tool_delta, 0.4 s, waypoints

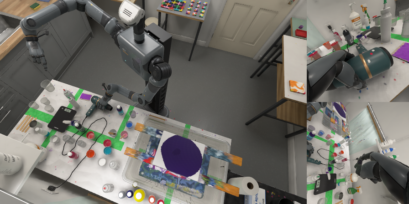R -709 819 698, -28 93 -25, 51 -7 -86, 0, tips 36 77 94, 29 110 121, 6 40 65, -13 37 59. L -449 1334 664, -28 96 9, 48 6 88, 60, tips 18 -14 126, 28 -98 126, 6 -84 126, -16 -89 121. Base. Camera 1365, 1 89 46, 100 -1 0

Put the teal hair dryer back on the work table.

R500501500t500500501i500500500m500500500r500500500 L498505509500500500485t506451488i498531502m500520493r500500500 B500500500
